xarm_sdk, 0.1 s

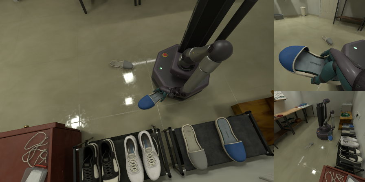R 361 -141 291, 44 -34 -83, -61 -79 0, 59, tips 14 -1 125, 14 100 125, 6 45 62, -10 43 56, -22 42 50. Base. Camera 735 -163 1308, -33 -14 -93, -32 95 -3
arm.set_servo_cartesian([360.8, -141.3, 290.9, 179.9, -33.6, -37.8])
arm.set_gripper_position(519)
arm.move_thumb(14.0, -0.9, 125.0)
arm.move_index(14.3, 100.2, 125.4)
arm.move_middle(6.2, 45.3, 62.4)
arm.move_ring(-10.1, 43.0, 55.6)
arm.move_little(-21.9, 41.7, 50.4)
base.move(0.0, 0.0, 0.0)

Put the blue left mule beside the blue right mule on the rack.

arm.set_servo_cartesian([356.1, -110.9, 307.6, 179.5, -34.0, -34.0])
arm.set_gripper_position(384)
arm.move_thumb(15.8, 17.0, 126.0)
arm.move_index(15.2, 84.4, 128.4)
arm.move_middle(6.3, 45.3, 62.4)
arm.move_ring(-10.2, 43.3, 55.5)
arm.move_little(-21.6, 41.7, 50.3)
